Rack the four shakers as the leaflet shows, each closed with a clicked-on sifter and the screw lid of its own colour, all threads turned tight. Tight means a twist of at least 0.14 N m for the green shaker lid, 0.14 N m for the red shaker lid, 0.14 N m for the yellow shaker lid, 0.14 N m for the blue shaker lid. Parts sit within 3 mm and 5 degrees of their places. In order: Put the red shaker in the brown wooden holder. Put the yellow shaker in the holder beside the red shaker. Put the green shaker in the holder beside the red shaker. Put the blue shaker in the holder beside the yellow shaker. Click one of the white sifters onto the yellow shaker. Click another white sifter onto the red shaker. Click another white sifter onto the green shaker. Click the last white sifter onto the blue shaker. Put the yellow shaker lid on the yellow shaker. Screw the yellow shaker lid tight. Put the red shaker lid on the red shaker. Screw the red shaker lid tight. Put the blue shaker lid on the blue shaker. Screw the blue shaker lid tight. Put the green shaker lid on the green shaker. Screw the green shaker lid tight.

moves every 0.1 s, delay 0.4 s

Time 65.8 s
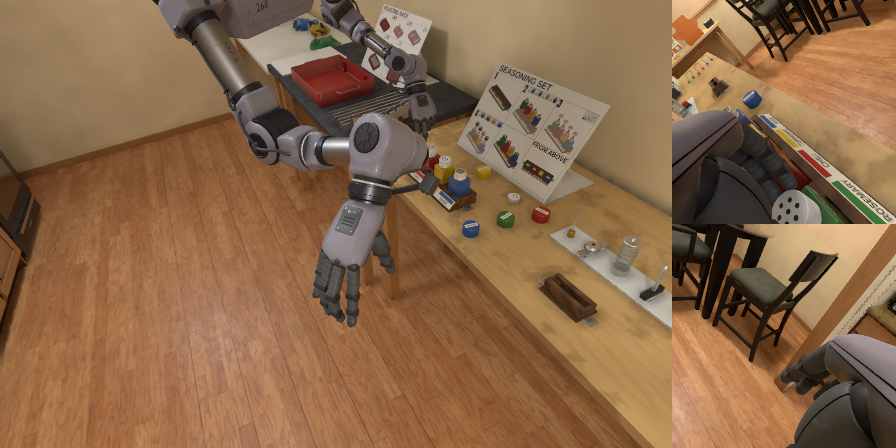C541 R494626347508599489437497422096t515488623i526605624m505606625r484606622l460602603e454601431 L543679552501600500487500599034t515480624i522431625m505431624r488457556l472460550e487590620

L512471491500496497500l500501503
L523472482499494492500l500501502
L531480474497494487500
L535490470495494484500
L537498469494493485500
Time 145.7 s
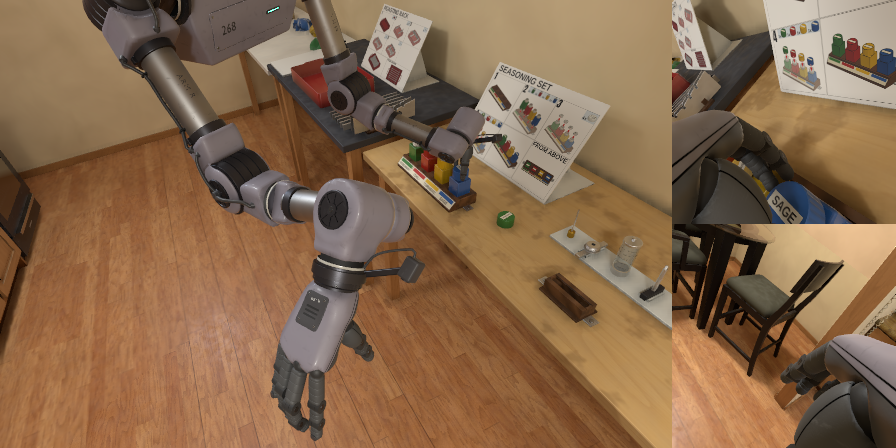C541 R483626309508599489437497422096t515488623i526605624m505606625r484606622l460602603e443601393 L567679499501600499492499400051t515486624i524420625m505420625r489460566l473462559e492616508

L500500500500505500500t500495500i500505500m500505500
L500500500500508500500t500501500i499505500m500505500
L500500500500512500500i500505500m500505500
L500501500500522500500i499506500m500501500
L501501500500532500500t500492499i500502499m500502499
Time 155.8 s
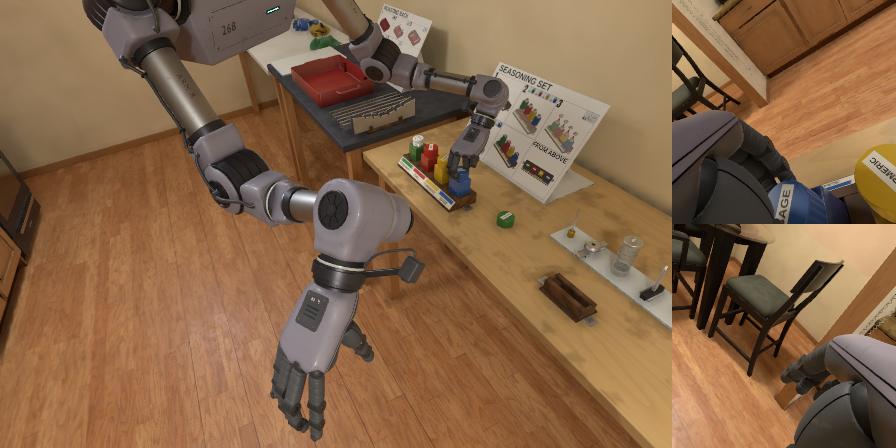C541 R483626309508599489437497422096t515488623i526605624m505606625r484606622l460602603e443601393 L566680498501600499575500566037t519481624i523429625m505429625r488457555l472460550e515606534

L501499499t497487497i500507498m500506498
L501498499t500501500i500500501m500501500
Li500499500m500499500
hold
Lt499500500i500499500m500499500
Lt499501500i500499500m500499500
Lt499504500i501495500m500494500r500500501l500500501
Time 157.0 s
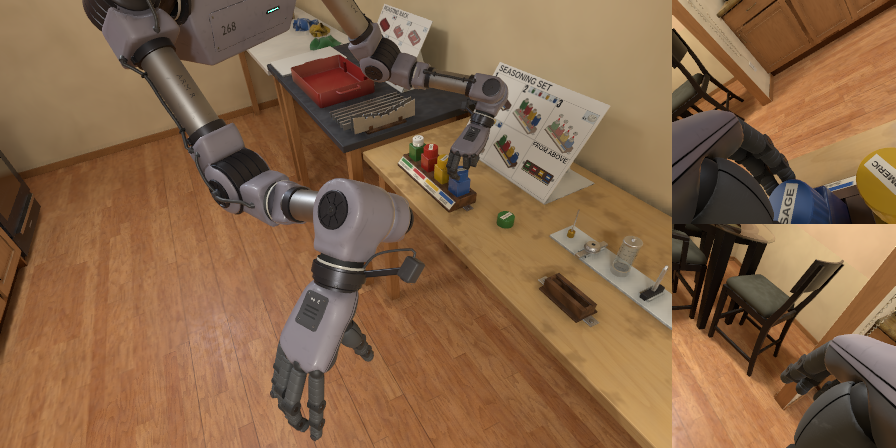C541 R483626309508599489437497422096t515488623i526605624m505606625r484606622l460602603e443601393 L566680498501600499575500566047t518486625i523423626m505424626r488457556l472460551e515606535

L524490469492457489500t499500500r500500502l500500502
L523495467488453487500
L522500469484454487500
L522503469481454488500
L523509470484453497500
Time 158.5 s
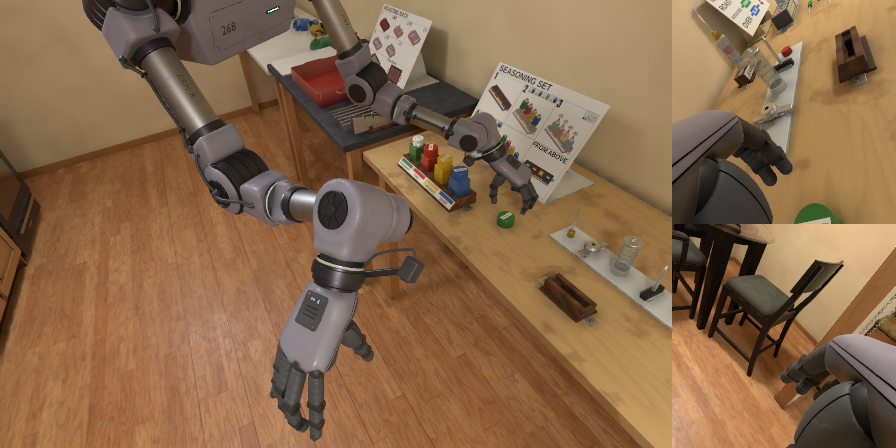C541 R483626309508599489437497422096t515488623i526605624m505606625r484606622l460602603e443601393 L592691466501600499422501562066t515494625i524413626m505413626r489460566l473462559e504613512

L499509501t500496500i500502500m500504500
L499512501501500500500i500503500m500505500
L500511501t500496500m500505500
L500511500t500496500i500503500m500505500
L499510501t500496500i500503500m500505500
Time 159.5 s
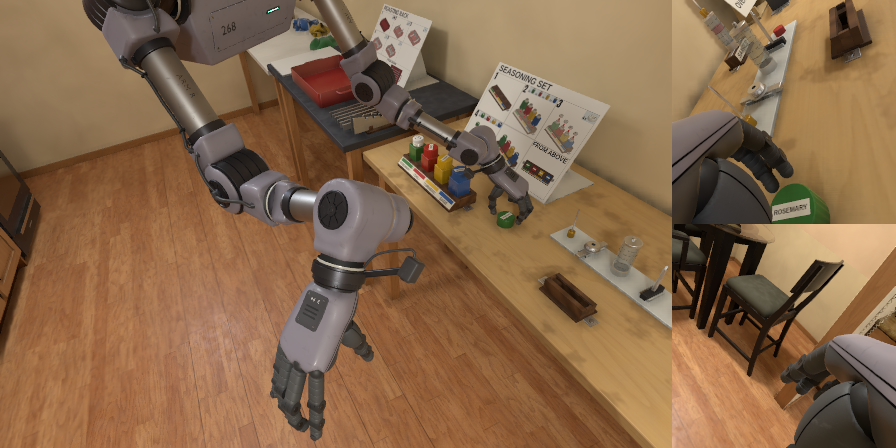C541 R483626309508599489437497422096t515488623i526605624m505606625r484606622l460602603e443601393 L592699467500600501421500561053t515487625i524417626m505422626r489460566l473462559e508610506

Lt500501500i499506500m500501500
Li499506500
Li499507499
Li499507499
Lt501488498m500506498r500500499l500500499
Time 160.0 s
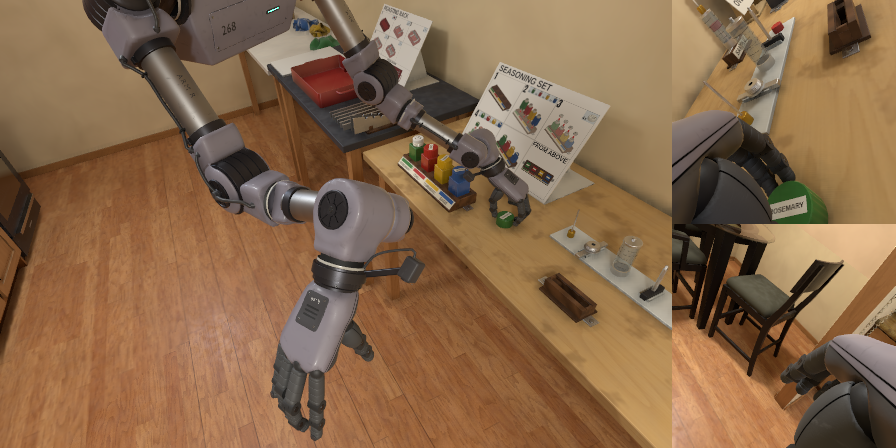C541 R483626309508599489437497422096t515488623i526605624m505606625r484606622l460602603e443601393 L592701466500600501421500561042t515484625i523425626m505429626r489460566l473462559e509609505

Lt502475495i499509498m500511496r500500497l500500497
Lt503467492i499513496m500514495
L500497500500498500500t502470493i499514496r500500497
L500488500500490500500t502470492i499516495m500514495r500500497l500500498
L500477500500481500500t502473494i499514497m500513496l500500498
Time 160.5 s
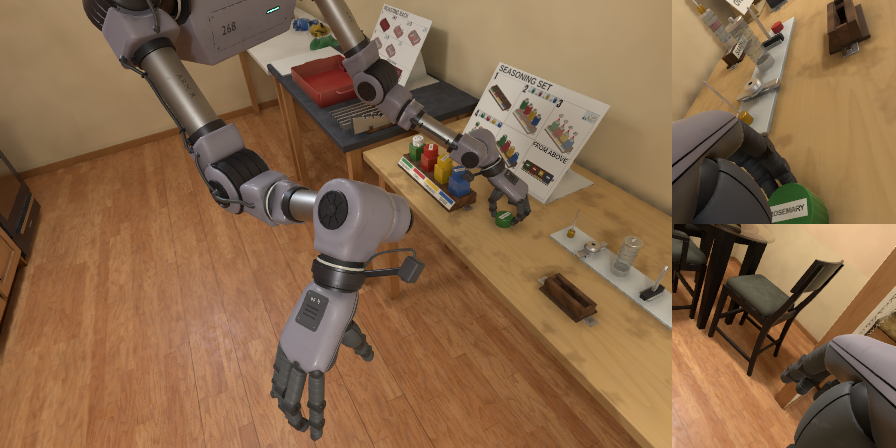C541 R483626309508599489437497422096t515488623i526605624m505606625r484606622l460602603e443601393 L592701467500600501421500561039t515485624i523430626m505431625r489460565l473462559e509609505

L499468500500471500500t503477495i499512497m500511497r500500497l500500498
L500462500500463499500t503472493i499514496m500513495l500499498
L500457499500458499500t504469492i499516496m500514495r500499497l500499498
L501457499500459499500l500499498
L501460500501468500500r500499498l500499498
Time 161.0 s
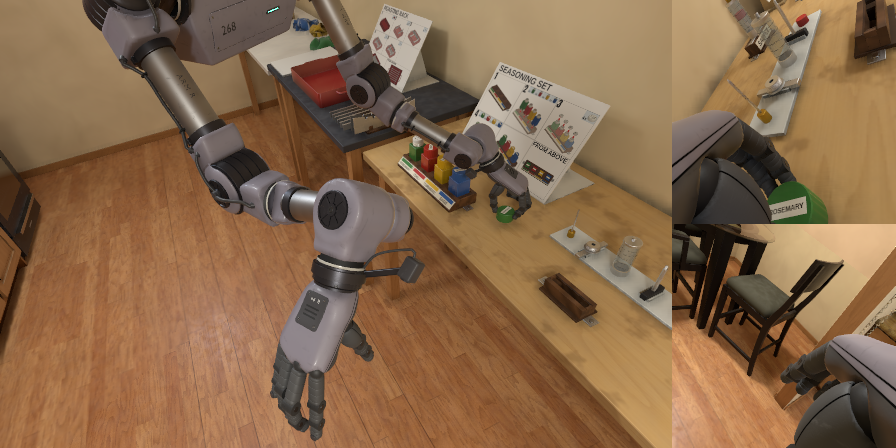C541 R483626309508599489437497422096t515488623i526605624m505606625r484606622l460602603e443601393 L592695467500600500411500545037t514483624i523430626m505431625r489460560l473462555e505612506

L500465500501479500500r500499499
L500478500501490500500
hold
Lt503472493i499514496m500513495r500499499l500499499
Lt502478496i499511497m500510497
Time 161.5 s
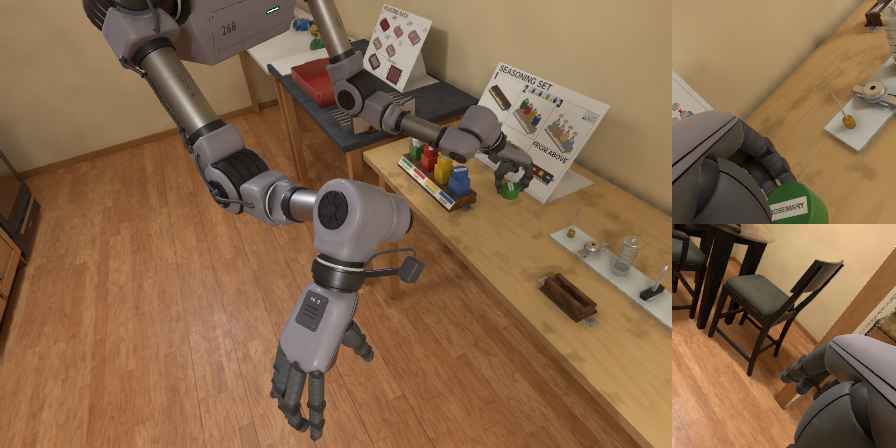C541 R483626309508599489437497422096t515488623i526605624m505606625r484606622l460602603e443601393 L592673466500600500402500482037t515483624i523430626m505431625r488459557l472461552e496614502

hold
Lt502478495 B492500500
B477499500
B461498500
B452498500
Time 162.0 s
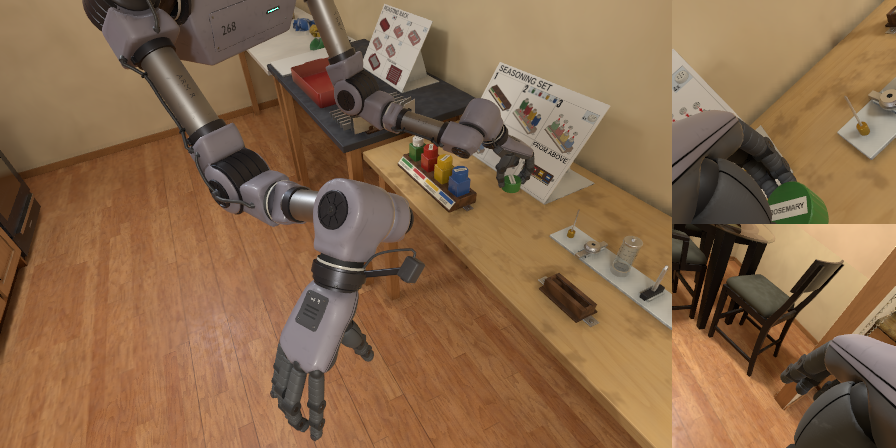C541 R483626309508599489437497422096t515488623i526605624m505606625r484606622l460602603e443601393 L592670466501600501403501477037t515483624i523430626m505431625r488457556l472460550e496613500

B453498500
B463498500
B480499500
hold
hold
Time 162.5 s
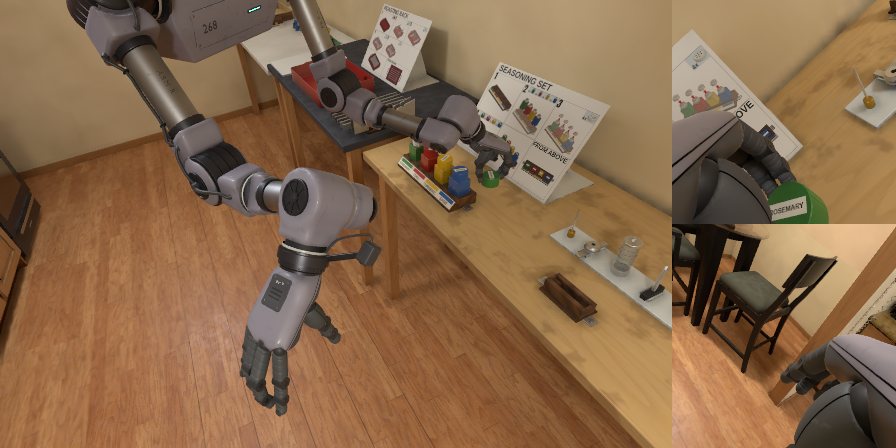C541 R469626319508599489437497422096t515488623i526605624m505606625r484606622l460602603e432601401 L578670476500600501403501477037t515483624i523430626m505431625r488457556l472460550e485613508

hold
hold
hold
hold
L495499512500492500500
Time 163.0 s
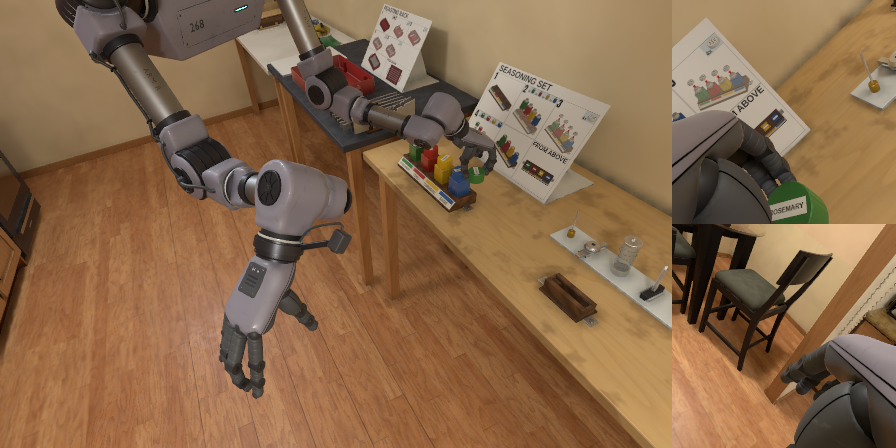C541 R464626323508599489437497422096t515488623i526605624m505606625r484606622l460602603e423601407 L572670480501600501403501477037t515483624i523430626m505431625r488457556l472460550e477613514

L489499526500484499500
L484500539498476496500
L480500545495470492500t503475495i499513497m500512496
L478500547493466488500t503472493i499514496m500513495
L478501549492464486500t503469492i499516496m500514494
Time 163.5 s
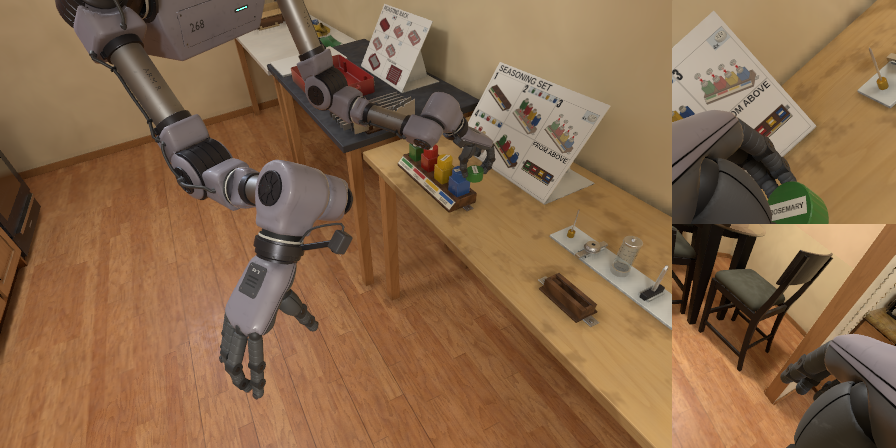C541 R464626323508599489437497422096t515488623i526605624m505606625r484606622l460602603e423601407 L571669483501600501405501469037t515483624i523430626m505431625r488457556l472460550e477613514

L480501548493463490500
L480500548494462497500
L481500547495462501500
L482500547496464502500
L481500548496464502500
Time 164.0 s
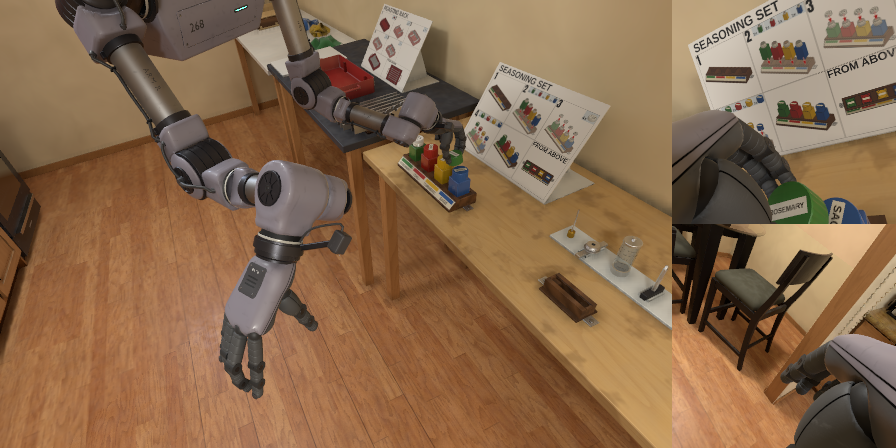C541 R463626323508599489437497422096t515488623i526605624m505606625r484606622l460602603e423601407 L561669507520598495437509423037t515483624i523430626m505431625r488457556l472460550e465617527

L481500547496466503500
L481502548497467509500
L484503547497471514500
L487505541497482516500
L489508533498493514500
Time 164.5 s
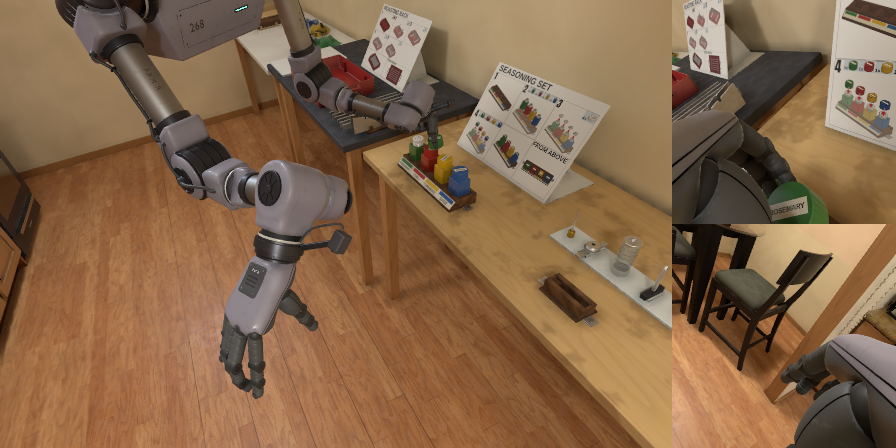C541 R463626323508599489437497422096t515488623i526605624m505606625r484606622l460602603e423601407 L551669532522598500498500400037t515483624i523430626m505432625r488457556l472460550e466617539

L493508518499499509500
L498505506t503473493i499514496m500512496
Lt502478495i499511497m500509497
hold
L500500500
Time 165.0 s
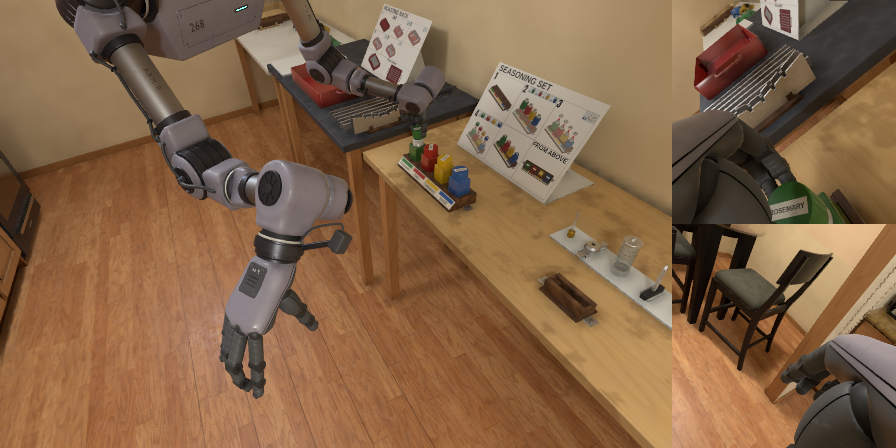C541 R463626323508599489437497422096t515488623i526605624m505606625r484606622l460602603e423601407 L543672552502600500532500405037t515483624i523430626m505432625r488457556l472460550e475612556

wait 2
L500501501
L500502501
L500503501
L500504500
L500505500
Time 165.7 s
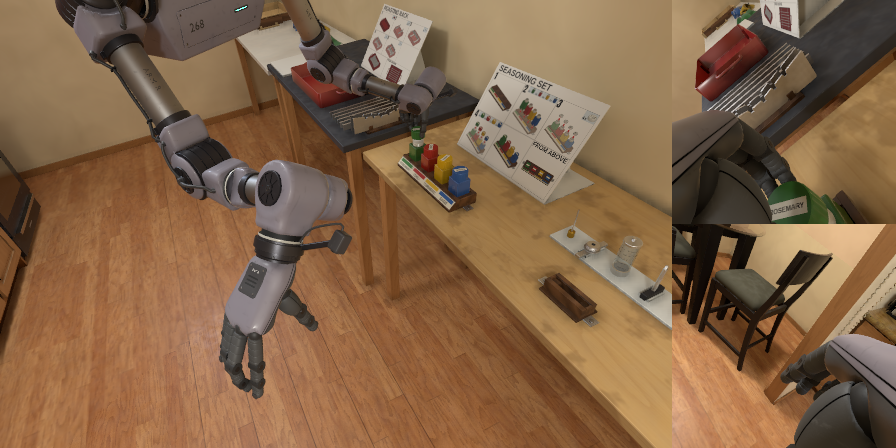C541 R463626323508599489437497422096t515488623i526605624m505606625r484606622l460602603e423601407 L543673553500600500532500405037t515483624i523430626m505431625r488457556l472460550e476612557

L500506500
hold
hold
hold
hold
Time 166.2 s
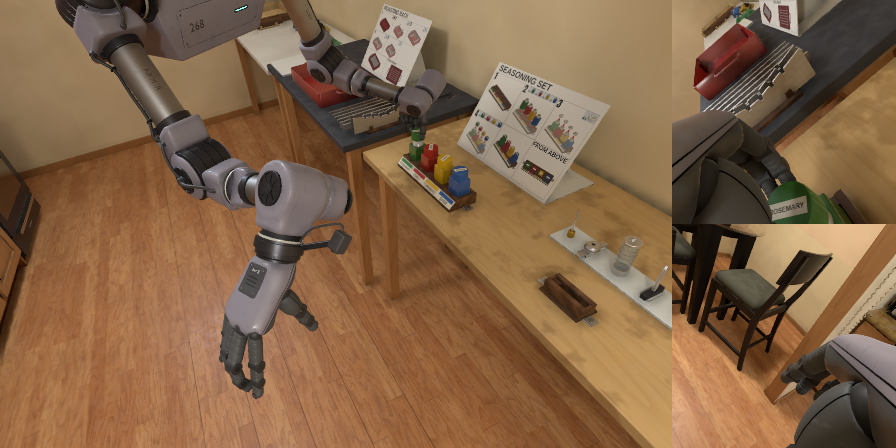C541 R463626323508599489437497422096t515488623i526605624m505606625r484606622l460602603e423601407 L543675553500600500532500405037t515483624i523430626m505431625r488457556l472460550e476612557

L500505500
L500509500
L500509499
L500506500500501500500
L500503501500506500500
L500502501499513500500
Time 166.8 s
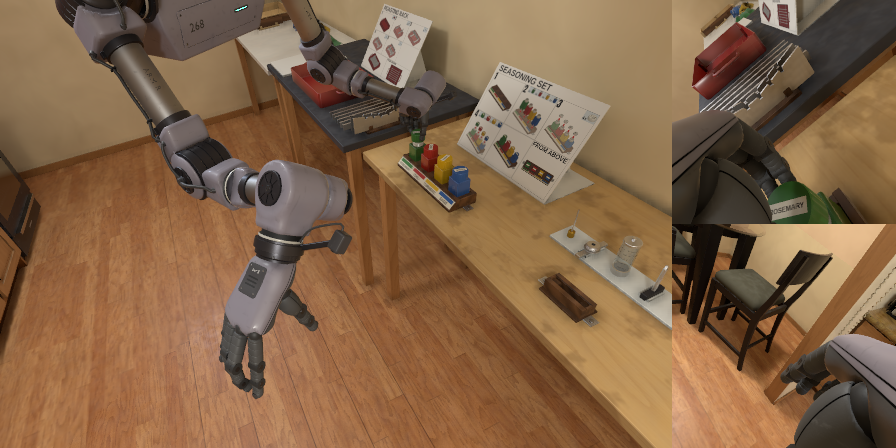C541 R463626323508599489437497422096t515488623i526605624m505606625r484606622l460602603e423601407 L543676553500600500532500405037t515483624i523430626m505431625r488457556l472460550e476612556

L500502501499524499500t502475494i499513497m500511496
L500501501500534499500t503472493i499514496m500513495
L500502501500546500500t503469492i499515496m500514495
L501502501500554500500
L501501500500558499500
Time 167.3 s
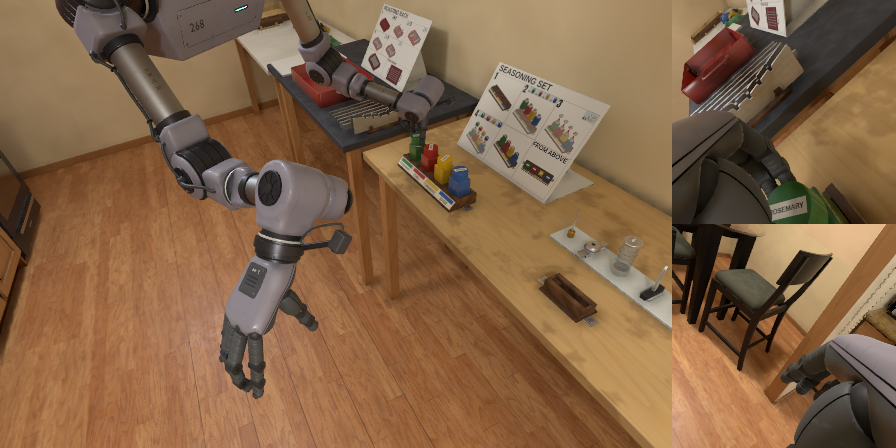C541 R463626323508599489437497422096t515488623i526605624m505606625r484606622l460602603e423601407 L543679553500600500523500403037t515483624i523430625m505431625r488457556l472460550e474613555

L501502500500558499500
L501502500500559499500
L501501499500559499500
L501502499499559499500
L500502499499558499500
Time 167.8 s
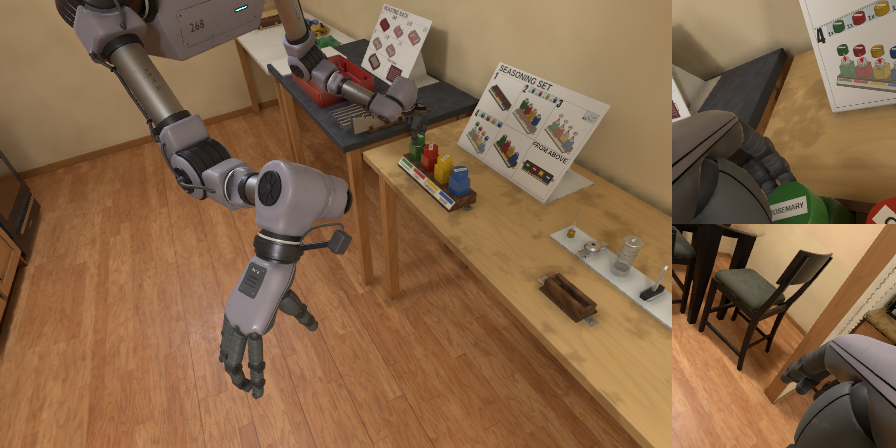C541 R463626323508599489437497422096t515488623i526605624m505606625r484606622l460602603e423601407 L544679553500600500445499417037t515483624i522430625m505432625r488457556l472460550e459610568

L500501499499550499500
L500501499499542500500
L500501499499537500500
L500502500500535500500
L499502500500533500500
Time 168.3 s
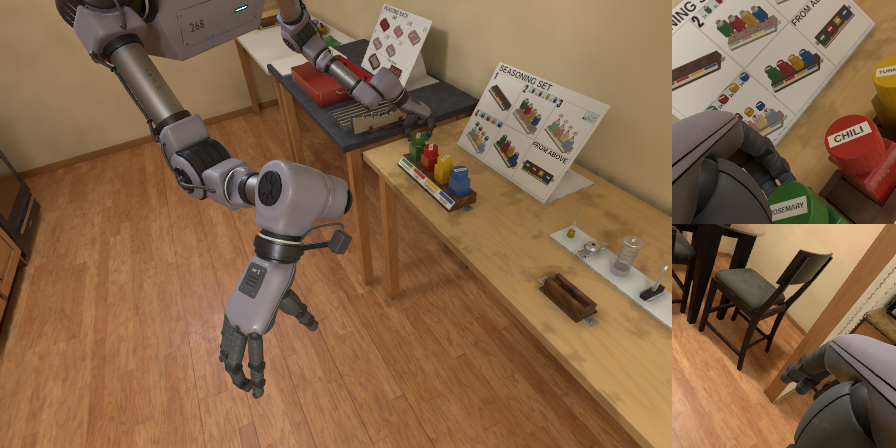C541 R463626323508599489437497422096t515488623i526605624m505606625r484606622l460602603e423601407 L545679553500600500400500506037t515483624i522431625m505432625r488457556l472460550e456595590

L499502500500532500500
L499502500500533500500
L499502500500534500500
L498501500500535500500
L498501499500537501500
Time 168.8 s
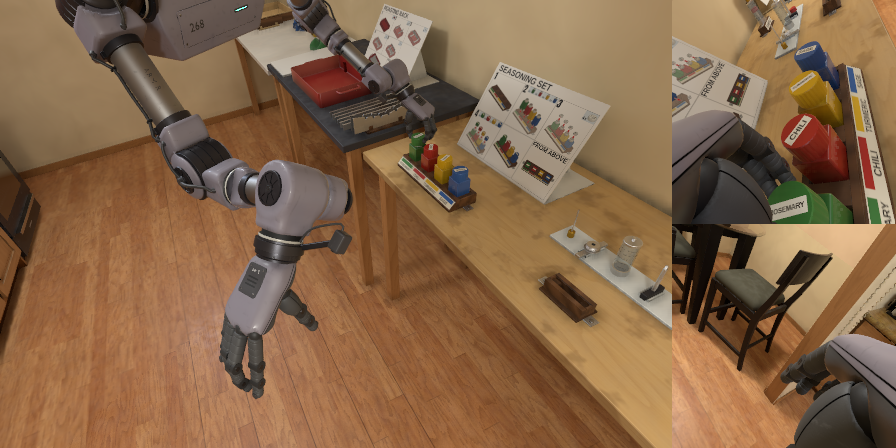C541 R463626323508599489437497422096t515488623i526605624m505606625r484606622l460602603e423601407 L545679552500600500425500566037t516483624i522430625m505432625r488457556l472460550e468585599

L499502499500543501500
L498502499499551501500
L498501500499557500500t501470492
L498502500500558500500
L498502500501559500500
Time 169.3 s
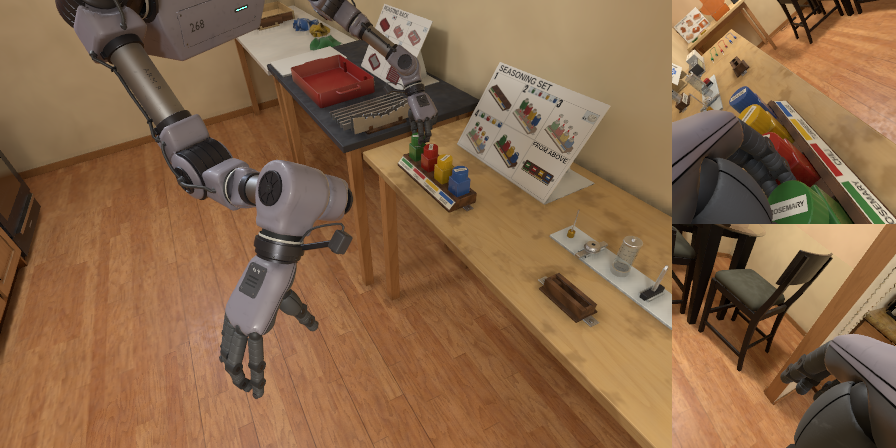C541 R464626323508599489437497422096t515488623i526605624m505606625r484606622l460602603e423601407 L544679552501600501477500597037t516483624i523430625m505432625r488457556l472460550e483579598

L498502501501558501500
L498502501501559501500
L499502501502559500500
L499501501502550500500
L499501501502541500500
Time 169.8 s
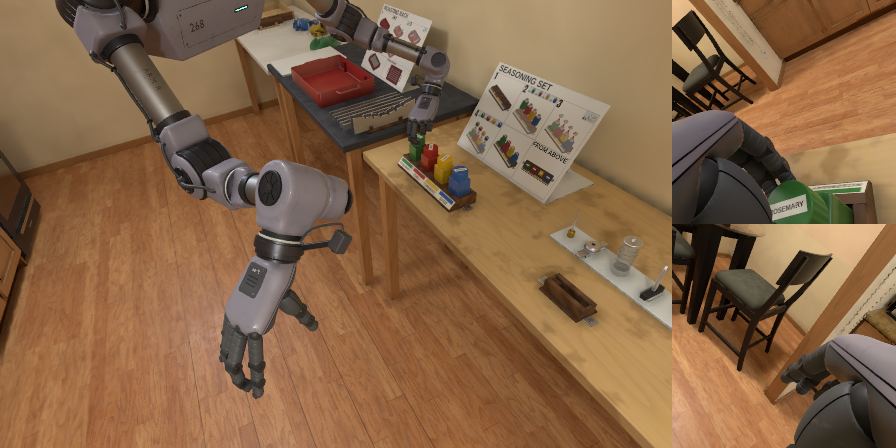C541 R463626323508599489437497422096t515488623i526605624m505606625r484606622l460602603e423601407 L543679552502600499568500573037t516483624i523430625m505432625r488457556l472460550e493593580

L500501501501525500500
L500501500
hold
hold
L500500500500500500500
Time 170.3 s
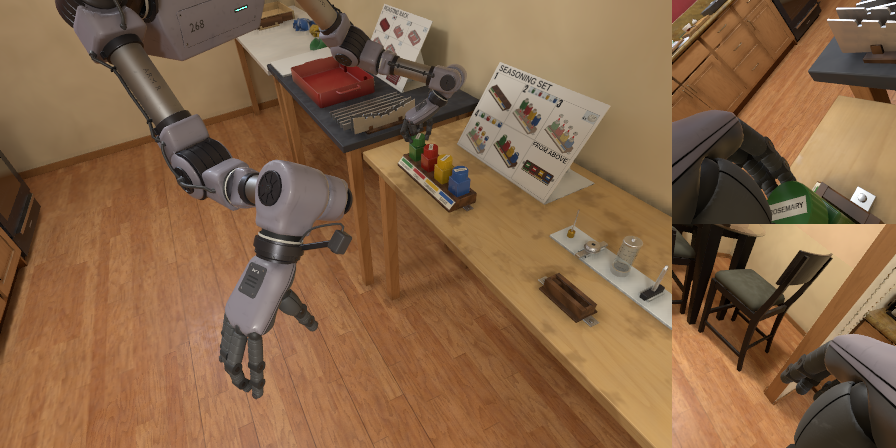C541 R463626323508599489437497422096t515488623i526605624m505606625r484606622l460602603e423601407 L543680552501600499599499489037t515483624i523430625m505431625r488457556l472460550e494603560

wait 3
L500501500500499500500t501478496i499511498m500510497
L500501500500498500500t500494499i500503499m500503499
L500501499500496500500t500501500i500499500m500499500
L500502499500493500500
L500501499500486500500i500499500
